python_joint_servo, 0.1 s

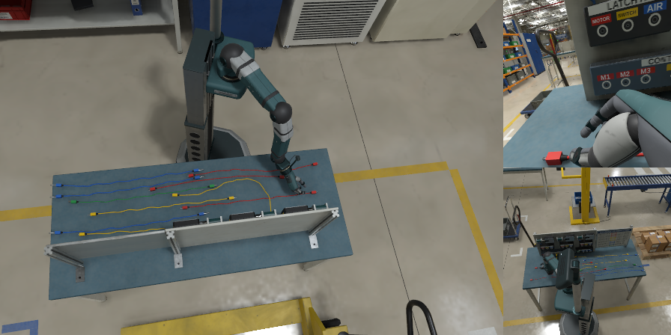R joints 39 88 86 -57 64, 564 -364 935, 80 5 -60, 9 -100 4, 9, tips 15 30 125, 15 65 126, 7 43 74. Torso joints 936. Base. Camera 200 -1088 2802, 3 38 -92, 98 19 11
arm.servo_j([0.685, 1.538, 1.501, -0.993, 1.111])
arm.gripper.move(0.009)
arm.move_thumb(0.015, 0.030, 0.125)
arm.move_index(0.015, 0.065, 0.126)
arm.move_middle(0.007, 0.043, 0.074)
torso.move(0.936)
base.move(0.000, 0.000, 0.000)

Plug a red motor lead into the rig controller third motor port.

arm.servo_j([0.670, 1.563, 1.445, -0.962, 1.110])
arm.move_index(0.015, 0.064, 0.126)
arm.move_middle(0.006, 0.044, 0.074)
